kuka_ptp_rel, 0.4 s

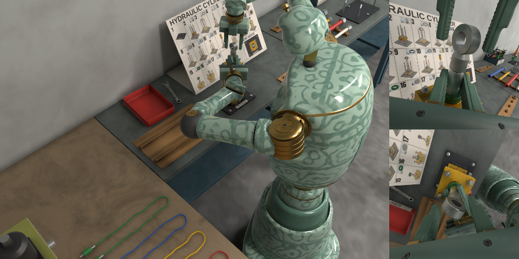R joints 125 55 -96 118 -110 120 -79, 407 -238 296, 0 -1 -100, -98 -20 0, 46. L joints 87 4 -104 105 -16 -43 -63, 407 -240 229, 36 -93 -4, -93 -36 0, 22. Torso joints 310. Base. Camera -29 1064 1271, 30 -61 -73, -92 -40 -4

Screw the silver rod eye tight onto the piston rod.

R: PTP_REL {A1 2.54, A2 0.09, A3 -2.92, A4 0.42, A5 2.07, A6 -2.59, A7 -41.31}
L: GRIP(0.0)
